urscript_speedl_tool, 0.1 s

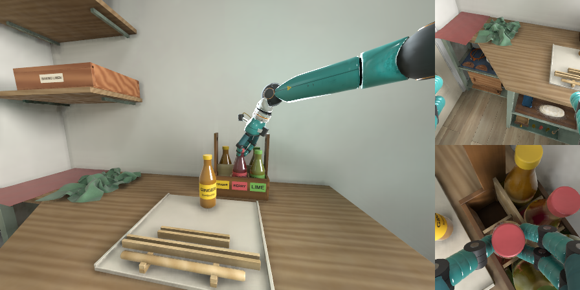R 96 122 566, -36 88 32, 63 -2 78, 18, tips 0 -18 145, 12 19 147, -12 15 146. L -423 -74 -36, -9 56 82, 100 3 9, 126, tips 0 75 145, 12 -74 147, -12 -74 147. Base. Head -39 9. Camera 300, 0 16 99, 100 0 0

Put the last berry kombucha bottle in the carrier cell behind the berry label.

speedl(in_tool([-0.005, -0.001, 0.008, 0.06, -0.05, 0.03]), a=5) # right
rq_move(248) # right
set_thumb([0.000, 0.000, 0.000]) # right
set_index([0.000, 0.000, 0.000]) # right
set_middle([0.000, 0.000, 0.000]) # right
speedl(in_tool([0.000, 0.000, 0.000, 0.00, 0.00, 0.00]), a=5) # left
rq_move(0) # left
set_thumb([0.000, 0.000, 0.000]) # left
set_index([0.000, 0.000, 0.000]) # left
set_middle([0.000, 0.000, 0.000]) # left
set_base([0.000, 0.000, 0.00])
set_head([0.00, 0.00])
